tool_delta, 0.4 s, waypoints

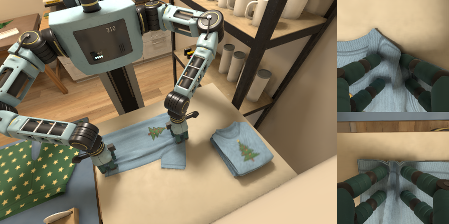R -286 627 239, 0 100 0, -38 0 92, 16, tips 19 -15 131, 19 17 130, -19 18 130, -19 -17 131. L 0 627 357, 0 100 0, 38 0 -93, 21, tips 18 15 131, 19 -23 130, -19 -18 130, -19 25 131. Base. Camera 643, -6 78 62, 100 7 0

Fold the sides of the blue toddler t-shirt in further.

R500508503499500500497t500508500i500504500m500501500r500501500 L500493502500500500495t500492500i500498500m500507500r500501500
